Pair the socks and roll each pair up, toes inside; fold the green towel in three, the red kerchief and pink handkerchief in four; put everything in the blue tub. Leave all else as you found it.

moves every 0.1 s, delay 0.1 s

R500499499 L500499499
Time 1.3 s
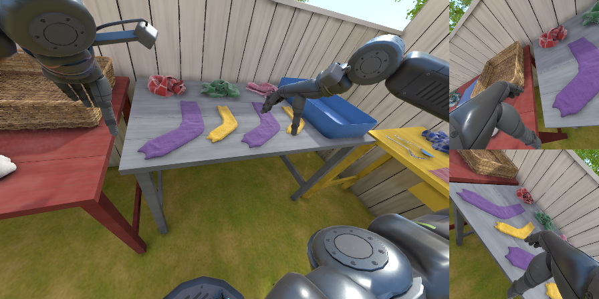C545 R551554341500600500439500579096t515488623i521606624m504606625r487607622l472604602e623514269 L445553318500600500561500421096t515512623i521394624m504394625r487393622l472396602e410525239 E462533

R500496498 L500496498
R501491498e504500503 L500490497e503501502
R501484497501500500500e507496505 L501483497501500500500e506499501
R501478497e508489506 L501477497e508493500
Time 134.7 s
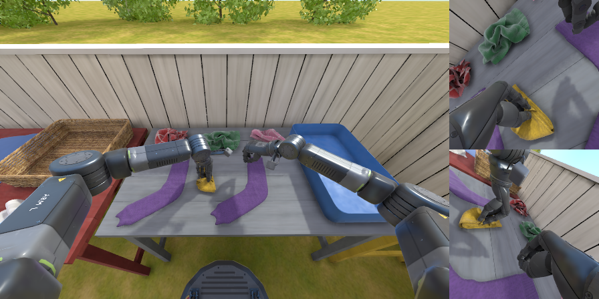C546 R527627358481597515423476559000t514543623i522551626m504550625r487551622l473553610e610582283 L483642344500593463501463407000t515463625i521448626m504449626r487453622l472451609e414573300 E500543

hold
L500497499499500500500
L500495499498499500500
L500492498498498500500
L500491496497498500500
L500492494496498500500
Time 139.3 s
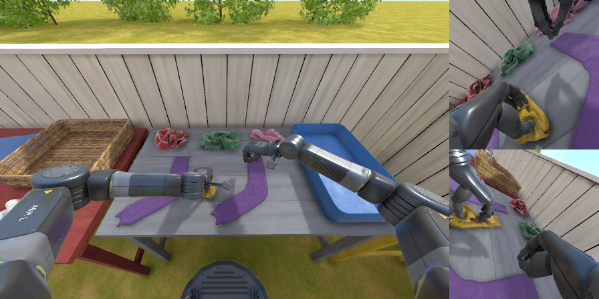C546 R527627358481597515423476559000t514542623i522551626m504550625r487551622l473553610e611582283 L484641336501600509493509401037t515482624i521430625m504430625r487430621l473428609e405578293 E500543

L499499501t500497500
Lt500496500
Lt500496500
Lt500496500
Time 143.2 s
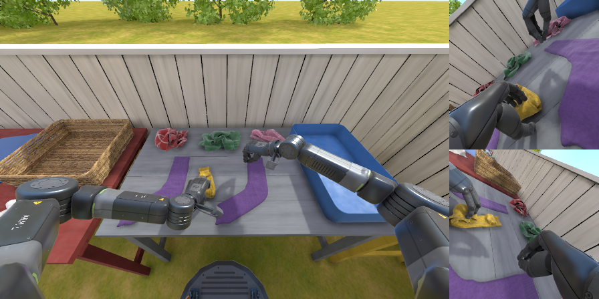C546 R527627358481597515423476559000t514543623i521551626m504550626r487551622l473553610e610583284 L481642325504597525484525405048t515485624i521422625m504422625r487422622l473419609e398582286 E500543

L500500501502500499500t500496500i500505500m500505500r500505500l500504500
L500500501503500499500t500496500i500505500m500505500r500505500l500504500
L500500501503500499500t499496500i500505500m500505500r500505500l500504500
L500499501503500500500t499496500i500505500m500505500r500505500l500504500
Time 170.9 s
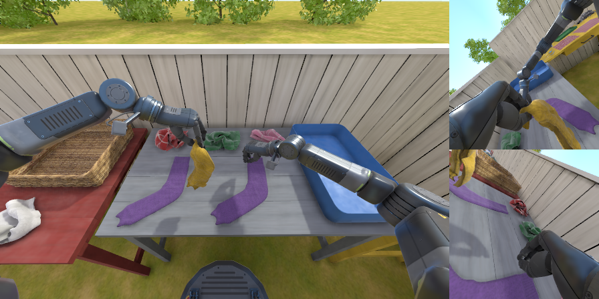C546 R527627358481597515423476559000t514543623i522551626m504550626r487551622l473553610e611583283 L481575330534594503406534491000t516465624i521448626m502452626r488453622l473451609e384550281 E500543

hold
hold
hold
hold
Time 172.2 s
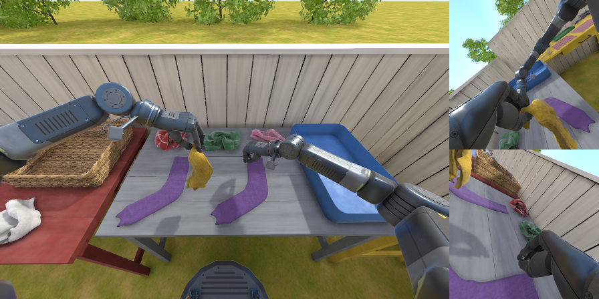C546 R527627358481597515423476559000t514543623i522551626m504550626r487551622l473553610e611583283 L480577326533594502406533492000t516465624i521448626m502452626r488453622l473451609e381551278 E500543

L492518475500502504500
L494521478500502505500
L496523482500502505500e497500494
L499526488500502505500
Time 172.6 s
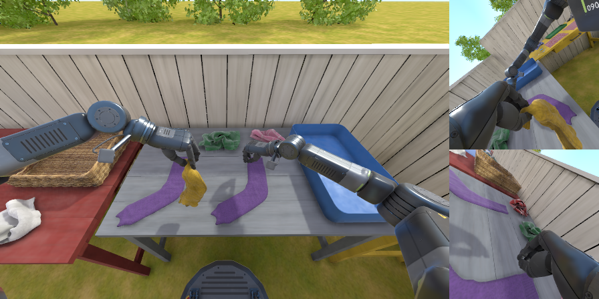C546 R527627358481597515423476559000t514543623i522551626m504550626r487551622l473553610e611583284 L476585317527596502404527494000t516465624i521448626m502452626r488453622l473451609e377552272 E500543

L501528494500502505500
L504528501500501504500
L508526507500500503500
L510526510500500502500
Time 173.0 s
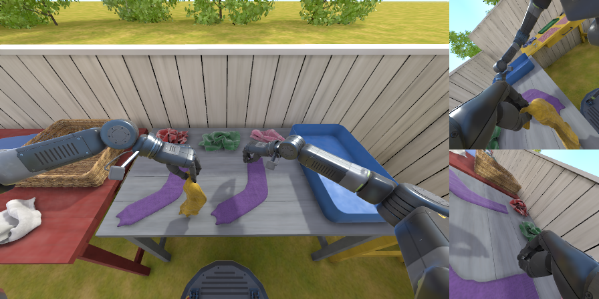C546 R527627359481597515423476559000t514543623i522551626m504550626r487551622l473553610e611583284 L476597314520598501402520496000t516465624i521448626m502452626r488453622l473451609e378555273 E500543

L510525511500500502500
L510525513500500502500e513507516
L510524515500500503500
L510522517500500503500
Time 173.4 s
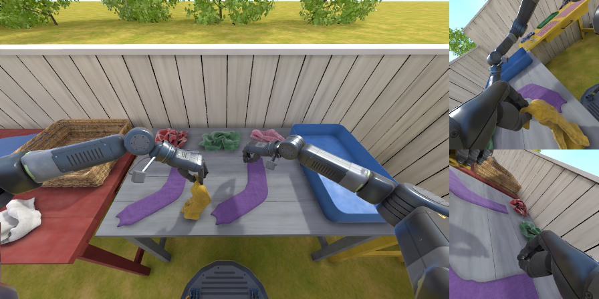C546 R527627358481597515423476559000t514543623i522551626m504550626r487551622l473553610e611583283 L480608319517598501402517496000t516465624i521448626m502452626r488453622l473451609e383558280 E500543

L510521518501500503500
L509520519501500502500
L508519520501500502500
L507519521500500503500
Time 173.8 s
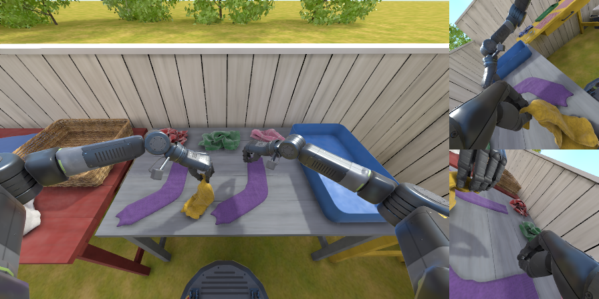C546 R527627358481597515423476559000t514543623i522551626m504550626r487551622l473553610e611582283 L484618327513599501401513496000t516465624i521448626m502452626r488453622l473451609e390562286 E500543

L506519521500500503500
L504519522500500503500
L501519522500500503500e517506511
L500518523501500503500
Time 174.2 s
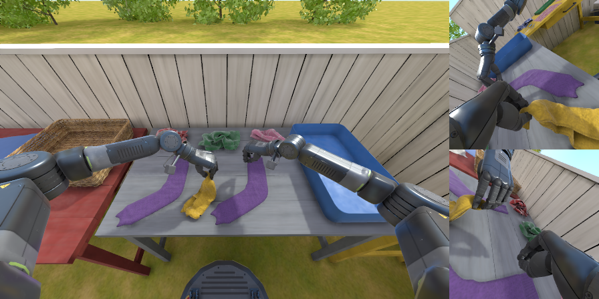C546 R527627358481597515423476559000t514543623i522551626m504550626r487551622l473553610e611582283 L486625335510600500401510497000t516465624i521448626m502452626r488453622l473451609e397566292 E500543

L500518523501500503500
L500517524500499503500
L499517524500499503500
L498516524501500503500
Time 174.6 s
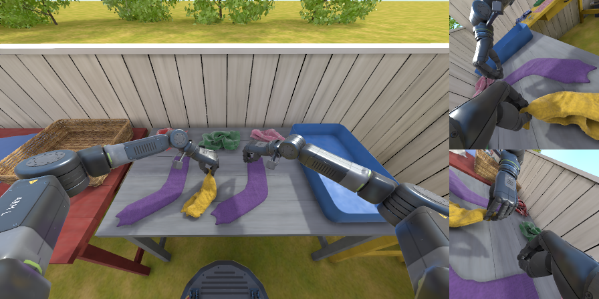C546 R527627358481597515423476559000t514543623i522551626m504550626r487551622l473553610e611582283 L486634345506600500400506497000t516465624i521448626m502452626r488453622l473451609e405570296 E500543

L498516523501500503500
L498512520
L498508514500500501500
L498504507
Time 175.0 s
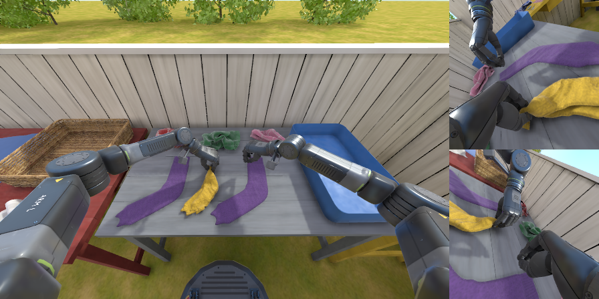C546 R527627358481597515423476559000t514543623i522551626m504550626r487551622l473553610e611582283 L485641355501600500400501496000t516465624i521448626m502452626r488453622l473451609e414574300 E500543

L499501501501500501500
hold
L499498499
hold
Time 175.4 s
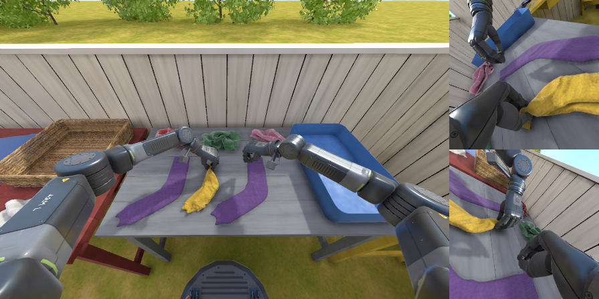C546 R527627358481597515423476559000t514543623i522551626m504550626r487551622l473553610e611582283 L485643358500600500400500496000t516465624i521448626m502452626r488453622l473451609e416574300 E500543

hold
Lt503469485i498519491m503507495r499497500l499497501
Lt501488495i499501498m501493499r498487502l497486502
Lt499513500i500480501m500473502r499473502l498473501
Lt499523501i500476500m500468501r500473500l500472499
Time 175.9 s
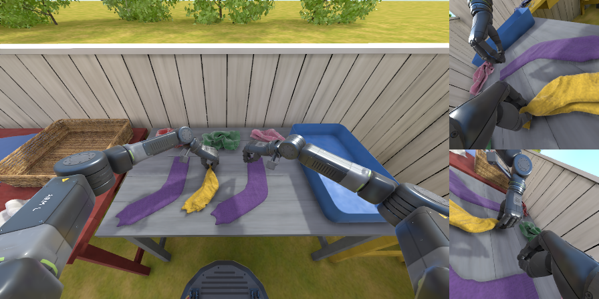C546 R527627358481597515423476559000t514543623i522551626m504550626r487551622l473553610e611582283 L485642358500600500400500496001t516464624i521446626m503449626r487449622l472447610e416574300 E500543

Lt499528501i500478499m502475499
Lt500515500i500486498m502489497r501492498l502490498
Lt500504499i500494499m501498498r501495499
Lt500499500i500498500l501498500
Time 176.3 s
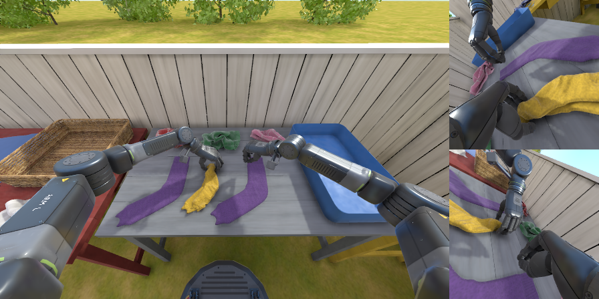C546 R527627358481597515423476559000t514543623i522551626m504550626r487551622l473553610e611582283 L485642358500600500400500496053t515488625i521422626m504419626r487423622l472419609e416574300 E500543

Lr500497500
hold
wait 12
L500497499
L500495499
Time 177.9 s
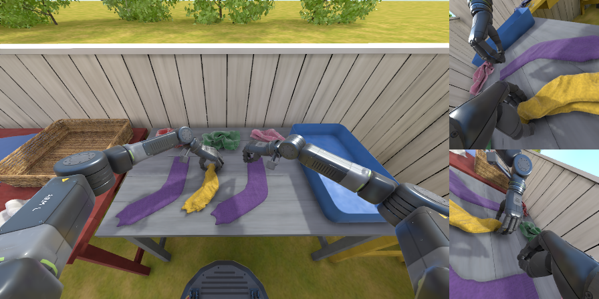C546 R527627358481597515423476559000t514543623i522551626m504550626r487551622l473553610e611582283 L485642358500600500400500496053t515487625i521420626m504419625r487419622l473417609e416574300 E500543

L499494499
L499496499
hold
hold
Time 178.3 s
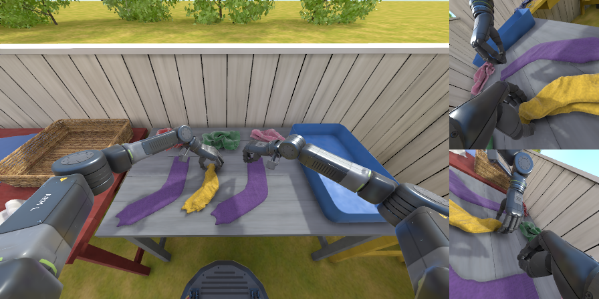C546 R527627358481597515423476559000t514543623i522551626m504550626r487551622l473553610e611582283 L484641358500600501400500496053t515487625i521420626m504419625r487419622l473417609e415573300 E500543

L501490499t500495500i500506500m500505500r500505500l500505500e500492502
L500481499i500510500m500511500l500510500e496487502
L498472497500497499500t500495500i500505500m500507500r500505500l500504500e489484500
L495471492500493499500t500496500i500505500m500505500r500505500l500504500
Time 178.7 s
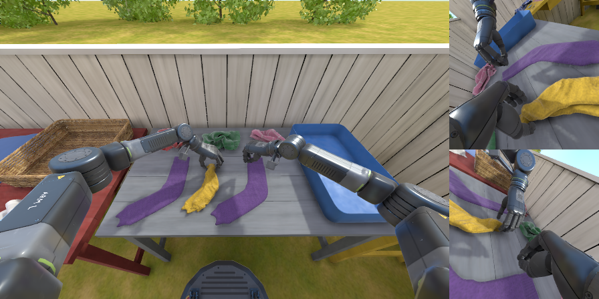C546 R527627358481597515423476559000t514543623i522551626m504550626r487551622l473553610e610582283 L485637358500600501400500496045t515484625i521425626m504424625r487423622l472422609e415571301 E500543

L487472485500490499500t500496500m500502500r500505500l500502500
L479478476500488499500t500496500r500504500l500503500
L474483470500487499500i500502500
L473486468500488499500t500492499i500505499m500503500
